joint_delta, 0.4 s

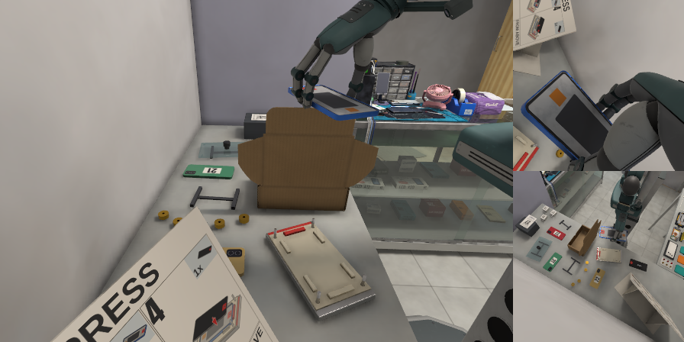R joints -93 9 109 22 -16, 29 541 335, 16 7 -98, -26 96 3, 69, tips 15 5 124, 21 88 125, 4 89 125. Torso joints 722. Base. Camera -416 702 452, 87 -9 -49, -10 -100 1

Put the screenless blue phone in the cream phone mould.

R500498501500500485t501519499i500487500m500494499 B485500519
